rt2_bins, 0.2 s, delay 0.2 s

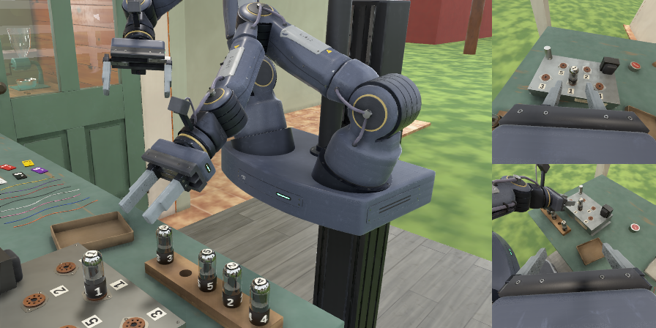R 388 -167 281, 40 65 -65, 88 -48 6, 110. L 531 111 157, 84 18 -51, 22 -98 1, 46. Camera 803 693 458, -60 -73 -34, -78 63 2

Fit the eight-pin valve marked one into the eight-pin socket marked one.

0 128 128 128 128 128 128 0 128 128 128 128 128 128 149
